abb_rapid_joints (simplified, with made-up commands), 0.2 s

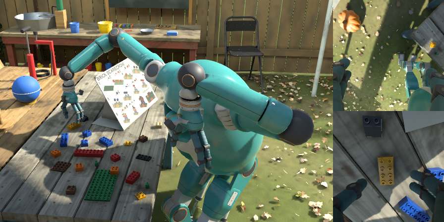R joints 63 115 -71 94 116 -58 -119, 369 -589 58, 0 4 -100, -36 93 4, 74, tips 0 -46 145, 12 45 146, -12 45 147. L joints 91 104 -29 120 -58 111 -39, 355 339 325, 0 0 -100, 0 -100 0, 126, tips 0 75 145, 12 -74 147, -12 -74 147. Torso joints 390. Base. Camera 915 1045 887, -51 -75 -43, -83 56 0
T_ROB_R: MoveAbsJ [63.1,115.0,-71.2,94.4,115.8,-57.8,-118.6], v10, fine, tool0;
T_ROB_R: g_MoveTo 73.8;
T_ROB_R: Set_thumb [0.0,-46.1,144.8];
T_ROB_R: Set_index [11.5,45.0,146.2];
T_ROB_R: Set_middle [-11.5,44.6,146.5];
T_ROB_L: MoveAbsJ [90.7,104.1,-28.6,120.2,-58.5,110.7,-38.8], v10, fine, tool0;
T_ROB_L: g_MoveTo 126.1;
T_ROB_L: Set_thumb [0.0,75.1,145.4];
T_ROB_L: Set_index [11.5,-74.1,146.5];
T_ROB_L: Set_middle [-11.5,-74.1,146.5];
Set_torso [389.8];
Set_base [0.0,0.0,0.0];

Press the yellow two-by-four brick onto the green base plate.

T_ROB_R: MoveAbsJ [63.0,115.0,-71.1,94.6,115.5,-57.7,-118.3], v10, fine, tool0;
T_ROB_R: g_MoveTo 74.3;
T_ROB_R: Set_thumb [0.0,-46.3,144.8];
T_ROB_R: Set_index [11.5,45.4,146.2];
T_ROB_R: Set_middle [-11.5,45.4,146.5];
Set_base [-0.2,0.1,0.0];
